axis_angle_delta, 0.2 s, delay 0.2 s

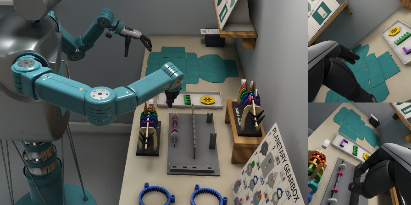R 566 -152 185, -2 9 -100, 41 91 7, 6, tips 15 32 124, 16 62 125, 6 43 74. L 471 307 187, 21 0 -98, -98 0 -21, 96, tips 15 12 123, 21 -106 124, 4 -106 125. Base. Camera 360 -1424 1013, 9 84 -54, 99 -11 0

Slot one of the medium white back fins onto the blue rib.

right position: 1.7 -0.7 -7.3; rotation: -0.02 -0.01 1.00 10.8; gripper: 0.6; thumb: 0.0 0.0 0.0; index: 0.0 0.0 0.0; middle: 0.0 0.0 0.0
left position: 0.0 0.0 0.0
